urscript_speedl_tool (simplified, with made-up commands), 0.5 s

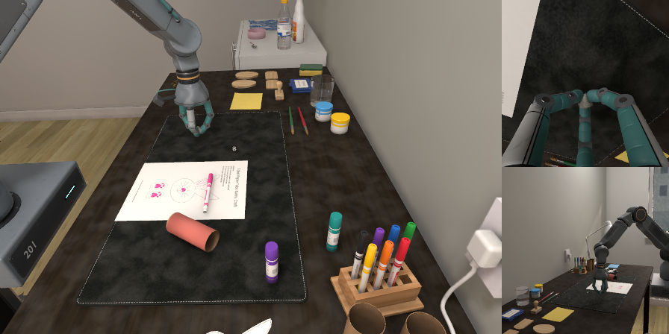R -175 441 805, 0 100 0, 4 0 100, 7, tips 0 -12 145, 10 5 144, -10 5 144. Camera 480, -3 58 81, 100 5 0

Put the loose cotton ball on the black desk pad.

speedl(in_tool([0.007, 0.001, 0.025, 0.00, 0.00, -0.04]), a=5)
rq_move(255)
set_thumb([0.000, 0.000, 0.000])
set_index([0.000, 0.000, 0.000])
set_middle([0.000, 0.000, 0.000])
